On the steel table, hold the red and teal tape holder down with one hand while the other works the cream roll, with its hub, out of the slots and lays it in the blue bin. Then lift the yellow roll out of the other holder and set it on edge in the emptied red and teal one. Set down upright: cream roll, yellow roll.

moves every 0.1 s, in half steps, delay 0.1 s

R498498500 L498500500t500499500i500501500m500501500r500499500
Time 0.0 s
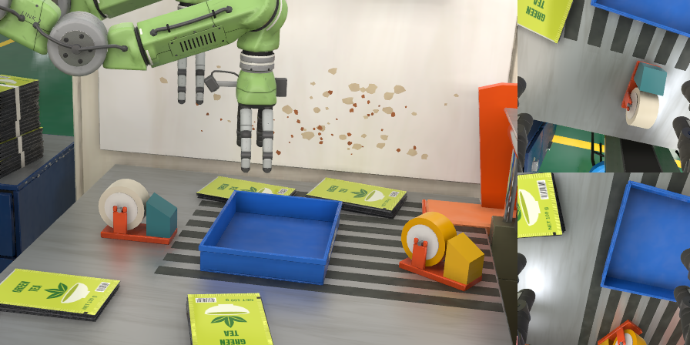C519 R505617613500600500493500600126t518426647i518574647m482574647r482426647e430570604 L471610694500600500507500400126t518574647i518426647m482426647r482574647e397566700

R486500514501502504500t500506500i500494500m500494500r500506500 L485504490501502496500t500494500i500506500m500506500r500494500
R469502538505506511500t500512500i500489500m500489500r500511500 L463512475499506492500t500488500i500512500m500512500r500488500
R452504562508510519500t500511500i500489500m500489500r500511500 L441520460500510488500t500489500i500512500m500512500r500488500
R440502579511514524500t500509499i500490499m500490499r500511499 L426528450500514484500t500491500i500511500m500511500r500489500
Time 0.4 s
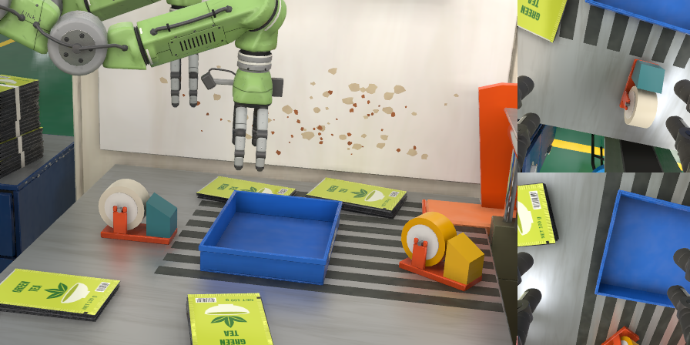C519 R501618618495600502496498600114t518435647i518565647m482565647r482435647e429570604 L467611690504600500504500400114t518565647i518435647m482435647r482565647e392568701

R433504586511514526500t500506500i500489500m500489500r500511500e495488511 L420532446498514484500t500494500i500511500m500511500r500489500
R430504588513514528500t500505500i500496500m500496500r500504500 L418532443498514484500t500495500i500511500m500511500r500489500
R431506586513514528500t500506500i500495500m500495500r500505500e493484509 L419532441498514484500t500495500i500511500m500511500r500489500
R431506586515516528500t500500501i500494500m500494500r500506500 L421530442498516482500t500493500i500504500m500504500r500496500
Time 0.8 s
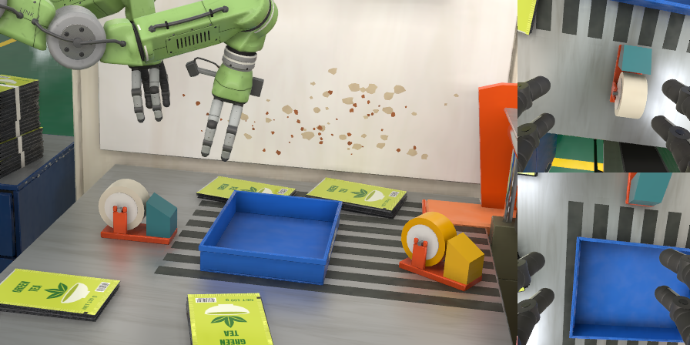C519 R487619636477597511507490599096t518443647i518556647m482556647r482445647e428568607 L451618679516599499494500400092t518557647i518448647m482448647r482552647e375573711

R429508584515516528500t500511501i500475499m500475499r500525499 L424530446498516484500t500492500i500504500m500504500r500496500
R427508583514516530500t500501500i500499500m500499500r500501500 L432526451498514486500t500492500i500503500m500503500r500497500
R432506578515514528500t500503499i500498500m500498500r500501500 L452520466497508490500i500515499m500515499r500485499
R439506571513512526500t500498499i500511500m500511500r500489500 L478510481t500501500i500502500m500502500r500498500
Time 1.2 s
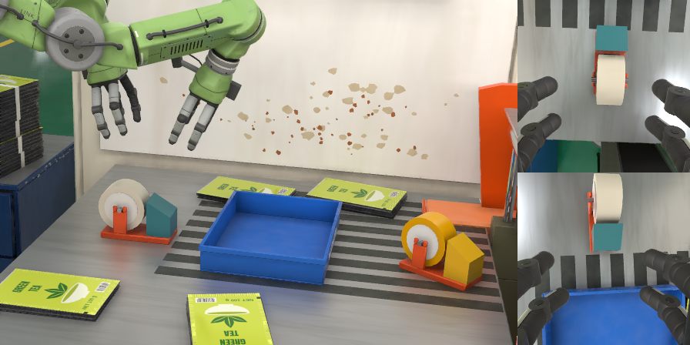C519 R472620653461589522520485597078t518449647i518544647m482544647r482457647e426569609 L436623669527596496484501401078t518547647i518454647m482454647r482546647e377573733

R456504549510510519500 L495502493t500501500i500501500m500501500r500499500
R477502519 Lt500499500i500494500m500494500r500506500
Le497544492
R498498498 Le499544492
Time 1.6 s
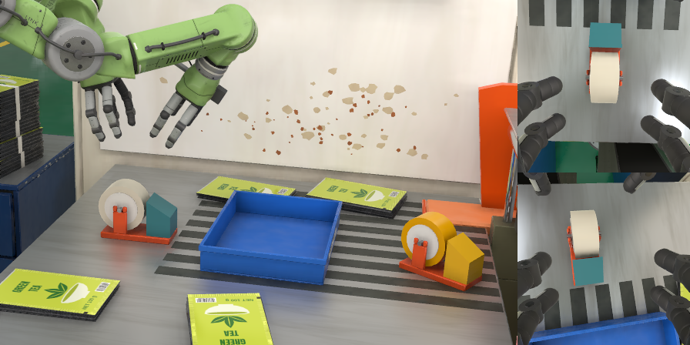C519 R464621662453583529527483595087t518448647i518551647m482551647r482449647e425574610 L435624667528596495483500401075t518547647i518456647m482456647r482544647e381573737

Rr500499500
R500500500
R500502500
R500510500e500510500 L498510498e498510500
R498524498e500526500 L498526498e498526500
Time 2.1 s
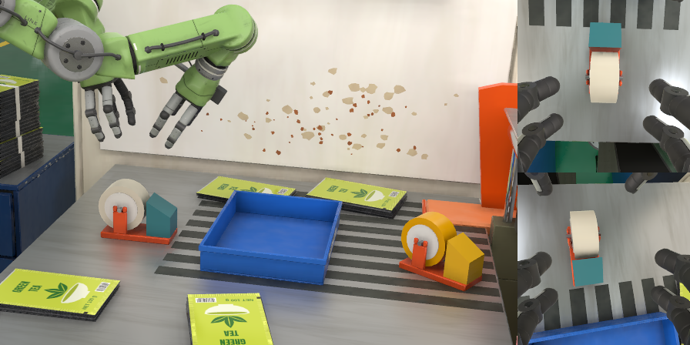C519 R464621662453583529527482595087t518448647i518552647m482552647r482448647e425574609 L435624667528596495483500401075t518546647i518455647m482455647r482545647e381573737

R498540498e500540500 L498542500e498540500
R498552498e500550500 L498552500e498546502
R500556500e500554500 L498556500e498548502
R500550500e500550500 L498550498e498548500
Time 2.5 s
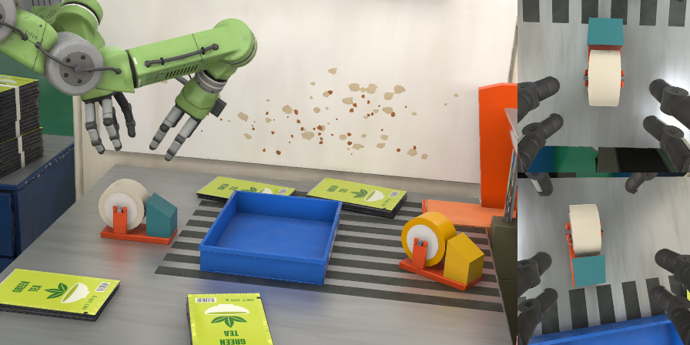C519 R464629662453583529527482595087t518448647i518552647m482552647r482448647e425582609 L435632667528596495483500401075t518546647i518455647m482455647r482545647e380580737

R498546500e500546500 L500546498e498548500
R498544498e500546500 L500544498e498546500
R498542498e500544500 L498540500e498546500
R498530500e500536500 L498530500e500542500
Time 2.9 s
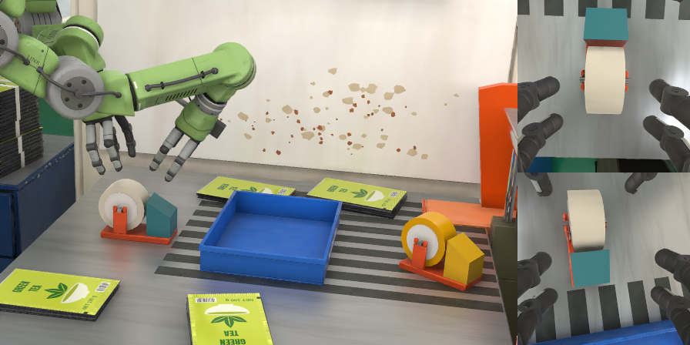C519 R464639662453583529527482595087t518448647i518552647m482552647r482448647e425592609 L435643667528596495483500401075t518546647i518455647m482455647r482545647e380590737

R498516500e500520500 Le500526500
L498504498
hold
hold
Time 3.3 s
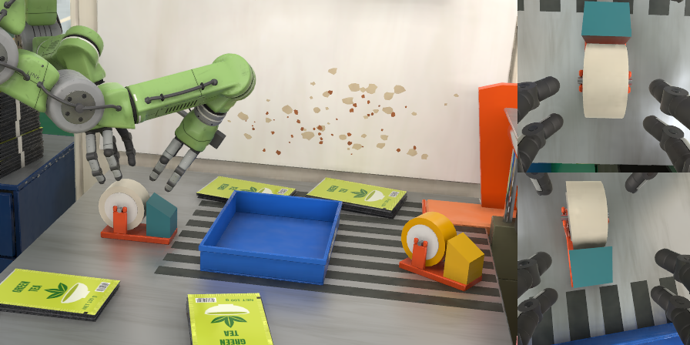C519 R464643662453583529527482595087t518448647i518552647m482552647r482448647e425596609 L435646667528596495483500401075t518546647i518455647m482455647r482545647e381596737

hold
R494528499 L502520498
R488560500e494516497 L506540497e493524493
R484580502e492506497 L508548497e493530491
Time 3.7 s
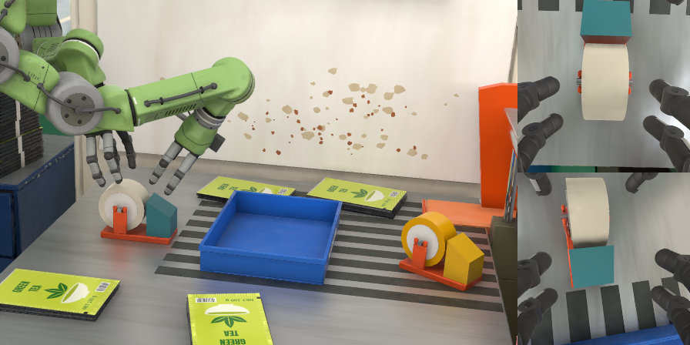C519 R463647662453583529527482595087t518448647i518552647m482552647r482448647e425598609 L435649667528596495484500401075t518546647i518455647m482455647r482545647e381596737

R484580502e494496497 L506540497500502500500e493528493
R488570500 L504532497
R488558500 L504526497
R492546501 L502516498
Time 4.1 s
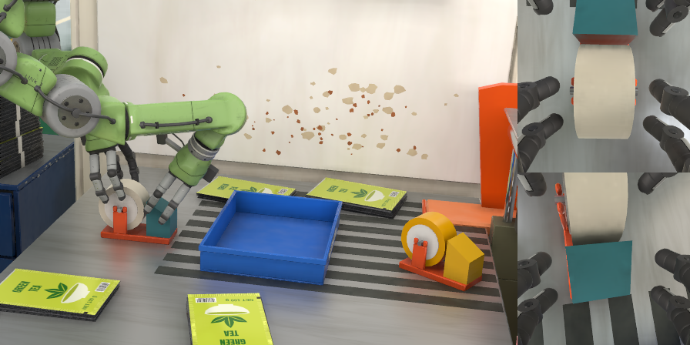C519 R461663663452583529527483595087t518448647i518552647m482552647r482448647e423599609 L437657667528596495483500401075t518546647i518455647m482455647r482545647e380602735

R492536499
R496520499
hold
hold
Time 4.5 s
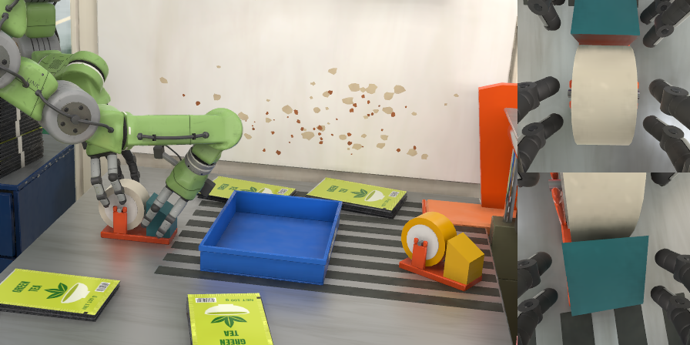C519 R460669663453583529527482595087t518448647i518552647m482552647r482448647e423601609 L437659667528596495483500401075t518546647i518455647m482455647r482545647e379602735

hold
hold
hold
R498498498
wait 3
Rt500506500i500495500m500495500r500505500 Lt500495500i500506500m500506500r500494500
Rt500511500i500490500m500490500r500510500 Lt500489500i500511500m500511500r500489500
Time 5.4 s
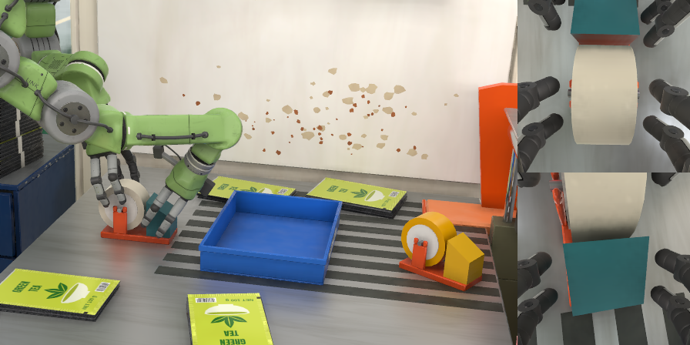C519 R460669663453583529527482594087t518448647i518552647m482552647r482448647e422601609 L437659667528596495483500402075t518546647i518455647m482455647r482545647e379602735

Rt500511500i500489500m500489500r500511500 Lt500488500i500512500m500512500r500488500
Rt500508500i500489500m500489500r500511500 Lt500488500i500512500m500512500r500488500
Ri500488500m500488500r500512500 Lt500488500i500512500m500512500r500488500
Rt500504500i500488500m500488500r500512500 Lt500495499i500506499m500506499r500494499
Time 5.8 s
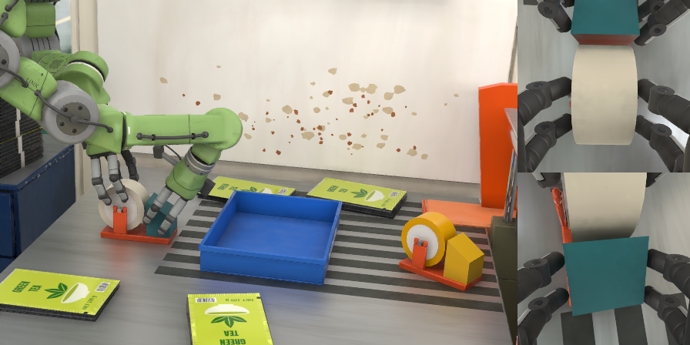C519 R460669663453583529527482595063t518460647i518540647m482540647r482460647e422601609 L437659667528596495483500402048t518532647i518468647m482468647r482532647e379602735

Rt500508500i500488500m500488500r500512500 Lt500486495i500520494m500520494r500480494
R498500498t500512500i500501500m500501500r500500499 Lt500475490i500536485m500536485r500465485
Rt500511498i500483496m500483496r500517496 Lt500469487i500543480m500543480r500457480
Rt500521494i500465488m500465488r500534489 Lr500458481
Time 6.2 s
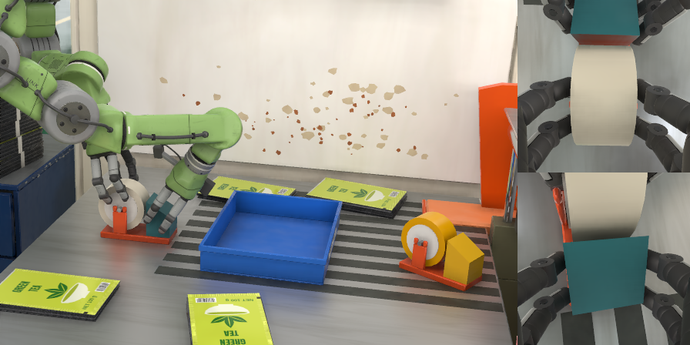C519 R459669663453583529527482595056t518465647i518537648m482537648r482464647e422601609 L437659667528596495483500402043t518529646i518470646m482470646r482529646e379602735

Rt500530489i500451478m500451478r500545481
Ri500453480m500453480 Lr500459482
R500502500i500455481m500455481
R500506500 L498498500
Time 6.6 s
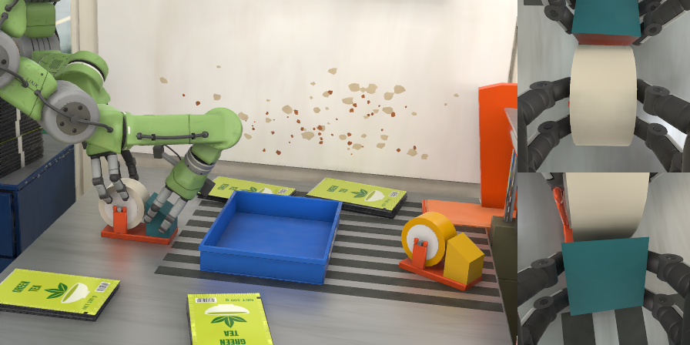C519 R460669663453583529527483595053t519465647i518534646m482534646r482465646e422601609 L437659667528596495483500402042t518528646i518470646m482470646r482529646e379602735

R498506498 L498494500
R498506498e498500498 L500488500e498508498
L500482500e500510498
L500474498e502506496
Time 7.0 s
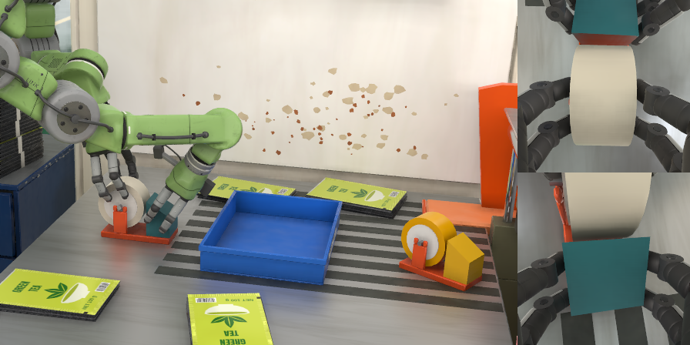C519 R460669663453583529528483595053t519465646i518535646m482534646r482465646e423601609 L437657667528596495483500402042t518528646i518470646m482470646r482529646e379602735

L500478498e502502498
L500488498e500502498
hold
hold
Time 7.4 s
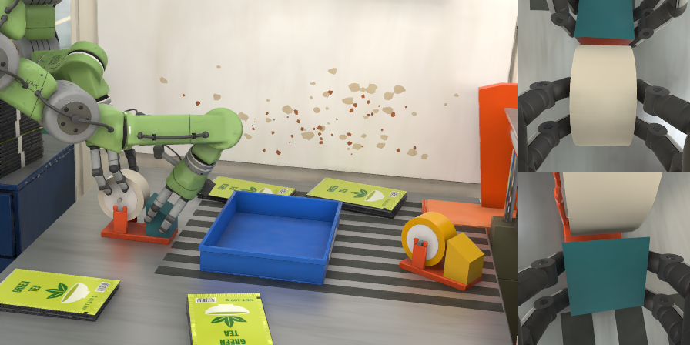C519 R460669663453583529528483595053t519465646i518535646m482534646r482465646e423601609 L437654667528596495483500402042t518528646i518470646m482470646r482529646e379603734

hold
L500472500
L500444500
L501418506502500500500
L504410517506498503500
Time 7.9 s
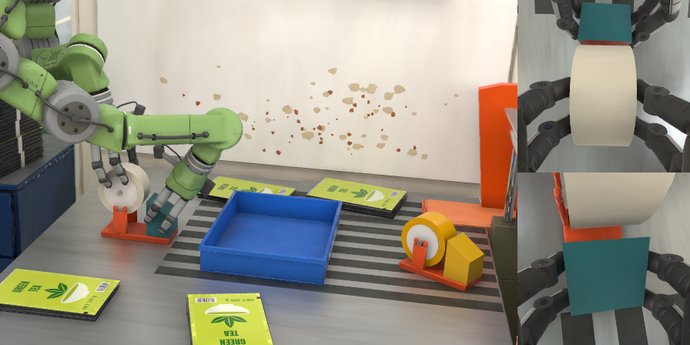C519 R460669663453583529528483595053t519465646i518535646m482534646r482465646e423601609 L437648667528596495483500402042t518528646i518470646m482470646r482529646e380602734

L514434550513494506500
L522472583521492509500
L527504602527490509500
L533522603527490509500
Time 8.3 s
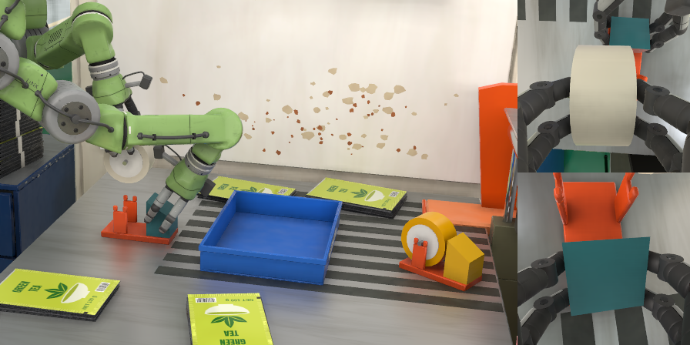C519 R460669663453583529528483595053t519465646i518535646m482534646r482465646e423601609 L440635677524597503486507401042t518528646i518470646m482470646r482529646e374597729

L557526590523492507500
L580522571520496504500
L600514541510502501500
L611506512502508500500
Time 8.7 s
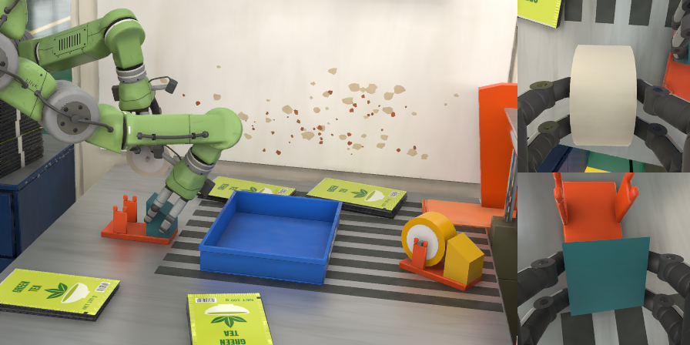C519 R460669663453583529528483595053t519465646i518535646m482534646r482465646e423601609 L450640695518596519490522403042t518528646i518470646m482470646r482529646e371598713

L616498489494510497500
L616492474491512495500
L613490464487512494500
L610488457485512494500
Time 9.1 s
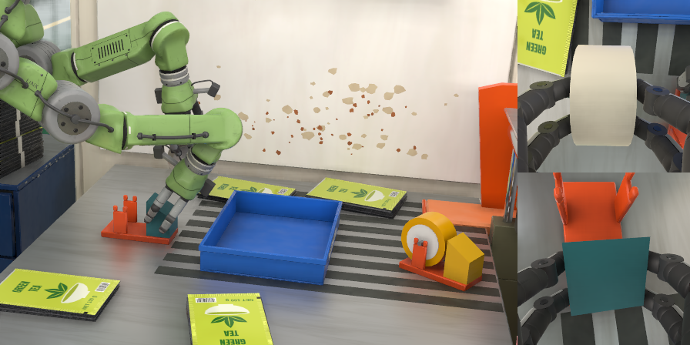C519 R460669663453583529528483595053t519465646i518535646m482534646r482465646e423601609 L473640695520597516484519403042t518528646i518470646m482470646r482529646e390602703

L608488455485514494500
L608488455485514492500
L609494453485514492500
L606506455485512494500
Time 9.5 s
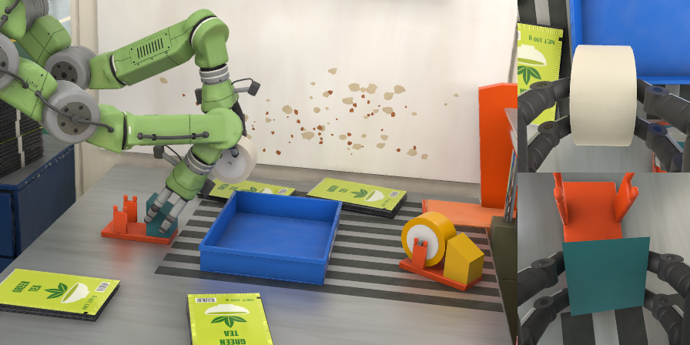C519 R460669663453583529528483595053t519465646i518535646m482534646r482465646e423601609 L496638686523597504476510403042t518528646i518470646m482470646r482529646e410603698

L590534461485510494500
L568562470489508495500
L536576482
L515574492t500472489
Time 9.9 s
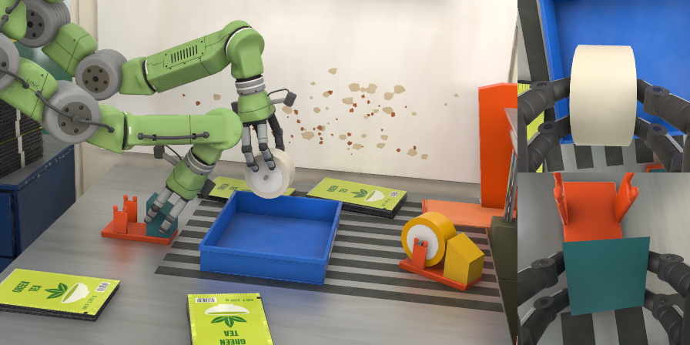C519 R460669663453583529528483595053t519465646i518535646m482534646r482465646e423601609 L514645678525596493469502405042t518528646i518470646m482470646r482529646e425604695

L500564498498502498500
L498552498
L498542500498500498500
L500532498
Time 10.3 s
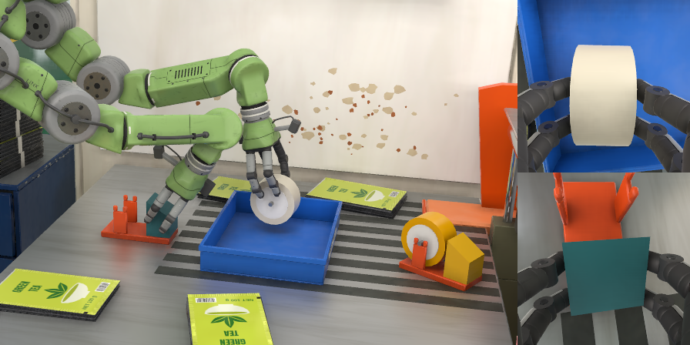C519 R460669663453583529528483595053t519465646i518535646m482534646r482465646e423601609 L516658677526596492468501405042t518528646i518470646m482470646r482529646e425608695

L498518500
hold
L498502500
hold
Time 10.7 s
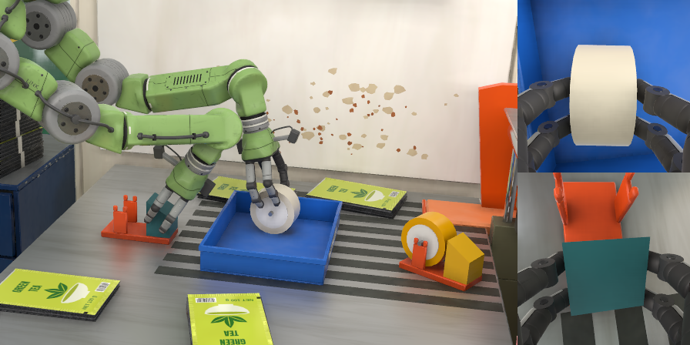C519 R460669663453583529528483595053t519465646i518535646m482534646r482465646e423601609 L516662677527596492468501405042t518528646i518470646m482470646r482529646e424609696

R498506498 Lt500478493i500534487m500533487r500468488
Lt500492498i500512497m500512497r500488497
L498500500t500501500i500500501m500500501r500500501
Lt500501500i500499500m500499500r500501500
Lt500501500i500499500m500499500r500501500
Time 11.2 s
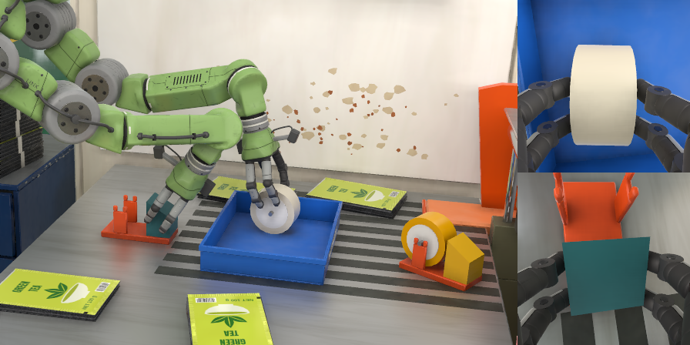C519 R460669663453583529528483595053t519465646i518535646m482534646r482465646e423601609 L516662677527596492468501405046t518530646i518468646m482469646r482530646e424609696

Lt500502500i500498500m500498500r500501500
Lt500506500i500495500m500495500r500505500
Lt500513500i500488500m500488500r500513500
Lt500513500i500488500m500488500r500514500
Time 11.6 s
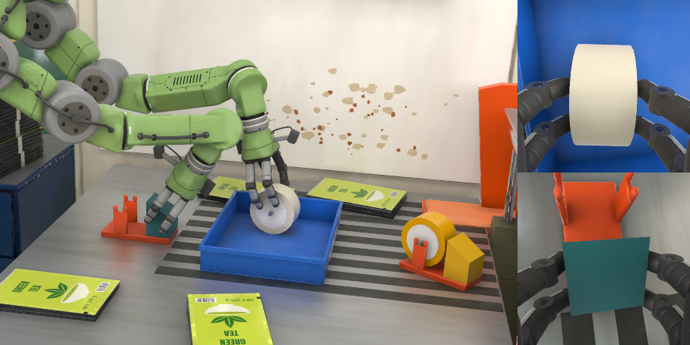C519 R460669663453583529528483595053t519465646i518535646m482534646r482465646e423601609 L516662677527596492468501405054t518535646i518465646m482465646r482533646e424609696

Lr500510500
hold
R498500500500500500500
hold
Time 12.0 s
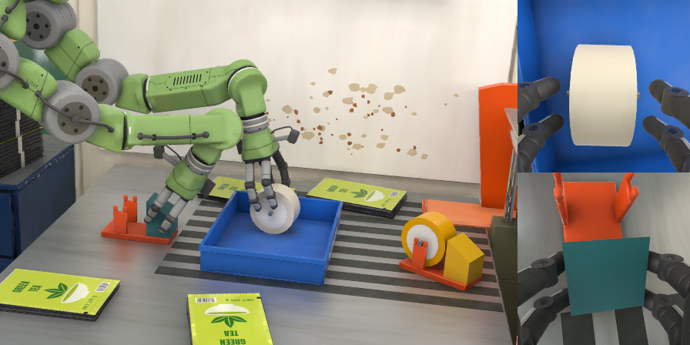C519 R460669663453583529528483595053t519465646i518535646m482534646r482465646e423601609 L516662677527596492468501405075t518546646i518455646m482455646r482545646e424609696

hold
hold
R498500500500500500500
hold
hold
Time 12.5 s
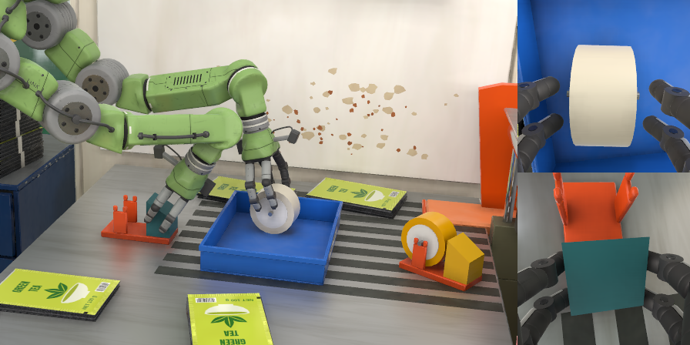C519 R460669663452583528528484595053t519465646i518534646m482534646r482465646e423601609 L516662677527596492468501405075t518546646i518455646m482455646r482545646e424609696

hold
Rt500522494i501467490m501467490r501533490 L496476499
Rt500507499i500490499m500490499r500510499 L492450503
Rt500499500i500501500m500501500r500499500 L493426511
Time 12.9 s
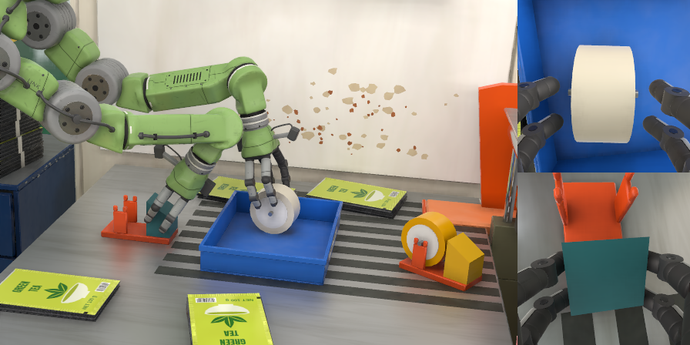C519 R460669663452583528528484595054t519465646i518535646m482534646r482465646e423601609 L516659677527596491468501405075t518546646i518455646m482455646r482545646e424609696

Rt500499500i500501500m500501500r500499500 L499416522
Rt500498500i500501500m500501500r500499500 L515416540502502502500
R500496500t500498500i500501500m500501500r500498500 L531424560502504502500
R502478498504500499500t500494500i500505500m500506500r500494500 L541432572502504502500
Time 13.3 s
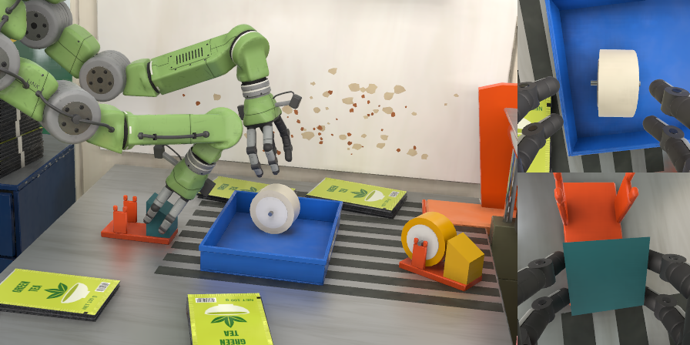C519 R460669663452583528528484595059t519462646i518538647m482537646r482463646e423601609 L517643683527596492467501406075t518546646i518455646m482455646r482545646e426604696

R507454495t500489500i500512500m500513500r500488500 L545436574502504502500
R511424495t500485500i500516500m500516500r500485500 L545436574504502502500
R517404496500498500500t500483500i500518500m500517500r500483500 L543438574504502501500
R533400492499492494500t500483500i500518500m500517500r500482500 L540444570502502500500
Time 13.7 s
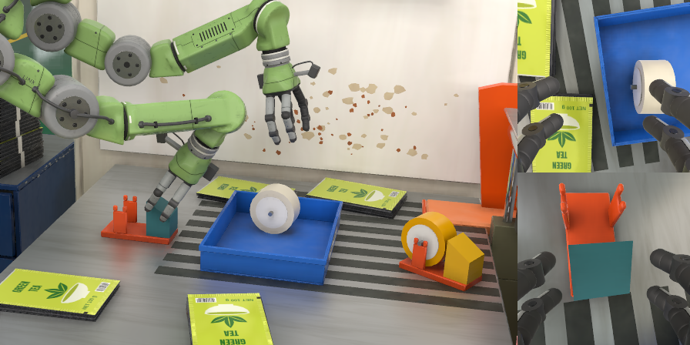C519 R462658662453583530528482594085t519449647i518550647m482550647r482450647e422599608 L527630699525597492465502406075t518546646i518455646m482455646r482545646e437597700

R552406488496488487500t500487500i500513500m500513500 L535452559502504500500
R570428487492482481500t500493500 L520470535
R581450484489476476500 L506488513
R585466483489472472500
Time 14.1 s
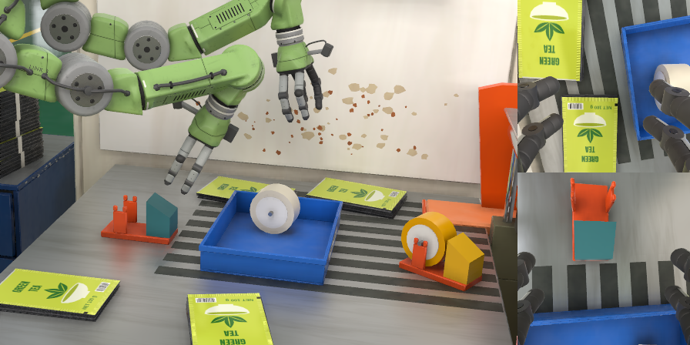C519 R474641659460589523516483597115t519434647i518565647m482565647r482435647e428589611 L533622709524597492463502407075t518546646i518455646m482455646r482545646e446589705

R585470483490472470500r500499500
R583472480490474470500e540464521 L496498498e500502500
R583472480490474470500
R583472482490474470500
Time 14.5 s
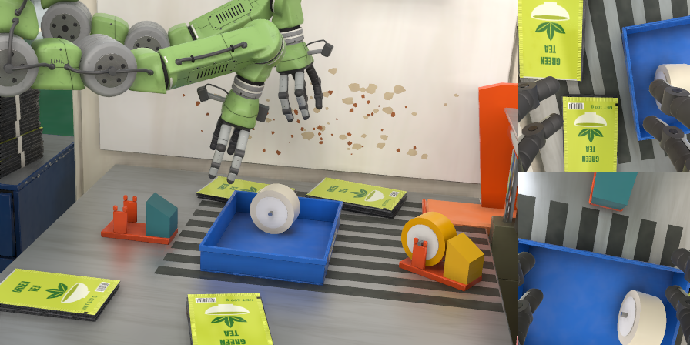C519 R492635655475596509494489599116t519434647i518566647m482566647r482434647e437581615 L533622709525597493463502407075t518546646i518455646m482455646r482545646e446589705

R583474482490474470500
R585474481490474470500
R585474481490474468500
R585472481490474468500
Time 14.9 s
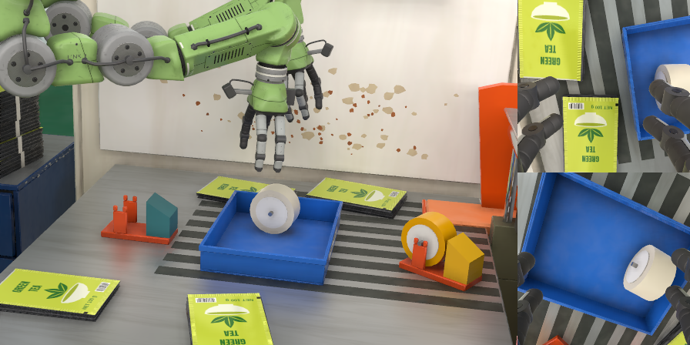C519 R511630651494600499474499597116t519434647i518566647m482566647r482434647e444577619 L533622709525597493463502407075t518546646i518455646m482455646r482545646e446589705

R583472480490474470500
R585472481490474470500
R583474480490474468500
R583474480490474468500
